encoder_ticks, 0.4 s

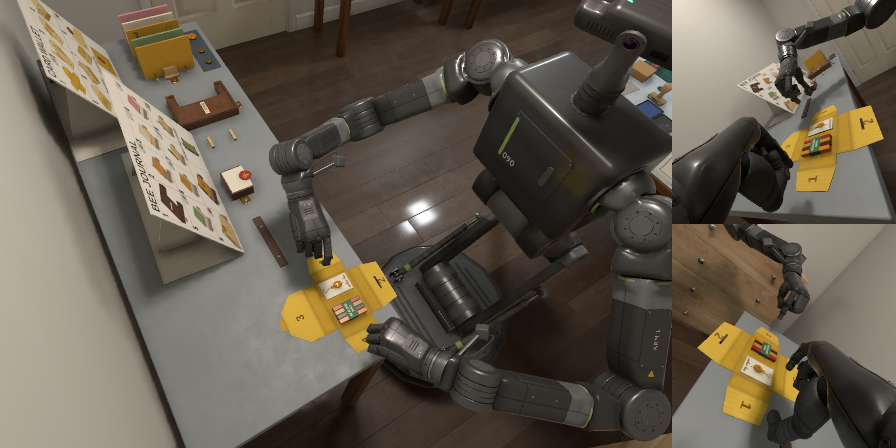R joints 46 29 -31 88 85 -80 -51, 499 -101 876, 3 24 -97, 10 97 24, 40, tips 16 9 116, 15 84 116, 6 44 74, -10 40 66, -21 39 60. L joints 32 47 -34 105 93 -46 -43, 476 125 872, 21 -43 -88, -38 79 -47, 0, tips 21 -44 80, 17 -48 125, 6 -44 75, -9 -40 67, -23 -39 60. Torso joints 268. Base. Camera 755 302 1738, -32 -44 -84, -88 47 9
2570,2373,1696,3049,3015,1133,1463,40,16,9,116,15,84,116,6,44,74,-10,40,66,-21,39,60,2406,2578,1666,3244,3101,1525,1564,0,21,-44,80,17,-48,125,6,-44,75,-9,-40,67,-23,-39,60,268,0,0,2048

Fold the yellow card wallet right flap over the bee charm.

2570,2373,1696,3048,3015,1133,1463,40,15,9,116,15,85,116,6,44,74,-10,40,66,-21,39,60,2407,2578,1666,3243,3101,1525,1564,26,17,-10,122,15,-92,127,6,-44,74,-9,-40,67,-22,-39,60,268,0,0,2048
